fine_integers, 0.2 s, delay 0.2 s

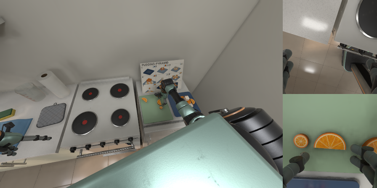R 473 -395 42, 0 -1 -100, 99 -15 0, 72, tips 0 -45 145, 12 44 147, -12 44 147. L 419 457 244, 0 0 -100, 0 -100 0, 126, tips 0 75 145, 12 -74 147, -12 -74 147. Base. Head -24 54. Camera 120 -29 790, 54 -24 -81, -41 -91 0
47337,-39504,4207,23748,20478,-35,7158,0,-4489,14536,1152,4369,14664,-1152,4389,14681,41938,45728,24412,31403,3,-18,12610,0,7515,14544,1151,-7409,14653,-1152,-7409,14653,0,0,0,-4194,9374

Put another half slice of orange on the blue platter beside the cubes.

47486,-39311,2588,23741,20476,-28,7234,0,-4594,14536,1152,4404,14665,-1151,4424,14682,41931,45713,24420,31407,3,-3,12610,0,7514,14544,1152,-7409,14653,-1151,-7409,14652,-10,-7,1,-4194,9374
